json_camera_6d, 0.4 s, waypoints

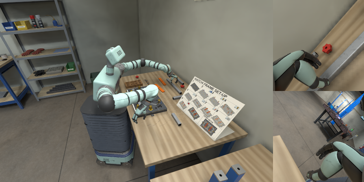R 24 188 856, 5 84 54, -87 31 -39, 45, tips 12 10 104, 18 68 105, 3 68 106. L 417 -93 1471, 5 84 54, -97 16 -16, 40, tips 13 -13 105, 17 -66 105, 3 -66 106. Base. Camera 762, -5 -84 -54
{"right": {"position": [0.024, 0.188, 0.856], "rotation": [0.497, 0.451, -0.742, -0.867, 0.305, -0.395], "gripper": 0.045, "thumb": [0.012, 0.010, 0.104], "index": [0.018, 0.068, 0.105], "middle": [0.003, 0.068, 0.106]}, "left": {"position": [0.417, -0.093, 1.471], "rotation": [0.224, 0.518, -0.826, -0.974, 0.159, -0.164], "gripper": 0.040, "thumb": [0.013, -0.013, 0.105], "index": [0.017, -0.066, 0.105], "middle": [0.003, -0.066, 0.106]}, "base": [0.000, 0.000, 0.000]}

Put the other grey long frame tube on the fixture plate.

{"right": {"position": [0.025, 0.188, 0.856], "rotation": [0.497, 0.451, -0.742, -0.867, 0.305, -0.395], "gripper": 0.047, "thumb": [0.012, 0.010, 0.104], "index": [0.018, 0.069, 0.105], "middle": [0.003, 0.069, 0.106]}, "left": {"position": [0.418, -0.064, 1.487], "rotation": [0.232, 0.512, -0.827, -0.971, 0.168, -0.169], "gripper": 0.030, "thumb": [0.013, -0.019, 0.105], "index": [0.017, -0.060, 0.105], "middle": [0.004, -0.058, 0.106]}, "base": [0.000, 0.000, 0.000]}
